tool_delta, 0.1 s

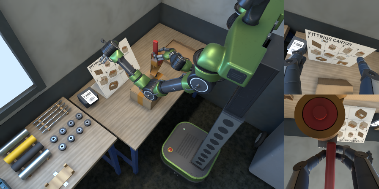R 103 1015 1073, -73 43 53, -53 14 -84, 16, tips 0 -19 145, 12 16 145, -12 13 146. L -221 996 1047, -35 85 40, 52 -17 84, 126, tips 0 75 145, 12 -74 147, -12 -74 147. Base. Camera 1368, 0 82 58, 100 -1 0

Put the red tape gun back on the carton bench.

R500500499500500500485t500526487i500477490m500483493 L500500500t500500500i500501500m500500500 B526442499
